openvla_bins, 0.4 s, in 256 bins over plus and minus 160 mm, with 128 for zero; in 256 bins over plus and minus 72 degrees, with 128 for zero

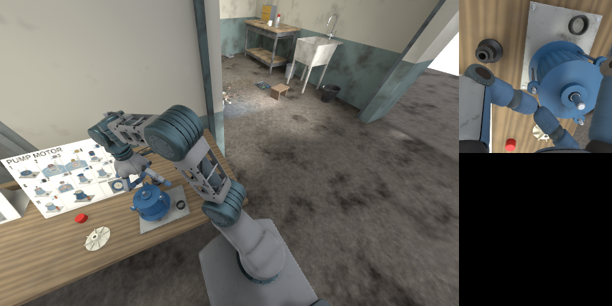R -368 120 655, 2 71 71, -21 70 -69, 2, tips 0 -10 127, 122 0 140, 0 11 127, -118 0 143. Base. Camera 734, 0 -67 -74

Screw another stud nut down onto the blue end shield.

129 134 135 128 128 128 0 128 128 128 128 128 128 128 128 128 128 128 128 128 128 128
